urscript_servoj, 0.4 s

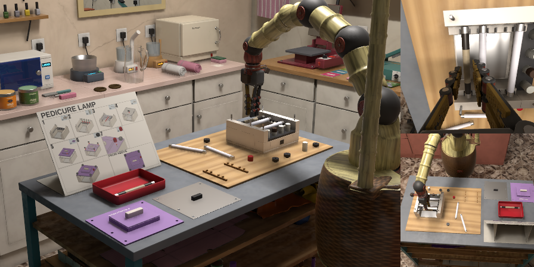R joints 23 39 21 61 0 59 -105, 713 -286 131, 1 0 -100, -99 14 -1, 23. Torso joints 264. Base. Camera -692 1731 844, 61 -73 -31, -77 -64 0
servoj([0.3992, 0.6735, 0.3704, 1.0575, 0.0024, 1.0266, -1.8343])
rq_move(211)
set_torso([0.264])
set_base([0.000, 0.000, 0.0000])

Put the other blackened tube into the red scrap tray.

servoj([0.3962, 0.6714, 0.3717, 1.0599, 0.0022, 1.0244, -1.8309])
set_base([0.000, 0.000, 0.0002])
